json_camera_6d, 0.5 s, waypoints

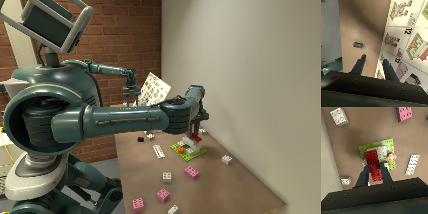R 153 130 822, 0 92 39, -84 21 -50, 31. L -184 -15 1140, -1 92 39, 97 -9 23, 48. Base. Camera 1287, 0 -92 -39
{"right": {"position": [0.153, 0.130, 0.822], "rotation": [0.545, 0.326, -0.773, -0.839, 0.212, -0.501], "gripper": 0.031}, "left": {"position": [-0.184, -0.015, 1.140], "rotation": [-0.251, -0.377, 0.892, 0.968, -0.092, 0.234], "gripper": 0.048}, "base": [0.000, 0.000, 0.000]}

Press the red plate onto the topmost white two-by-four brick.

{"right": {"position": [0.149, 0.135, 0.829], "rotation": [0.544, 0.326, -0.773, -0.839, 0.213, -0.501], "gripper": 0.020}, "left": {"position": [-0.184, -0.015, 1.140], "rotation": [-0.251, -0.377, 0.892, 0.968, -0.092, 0.234], "gripper": 0.048}, "base": [0.000, 0.000, 0.000]}
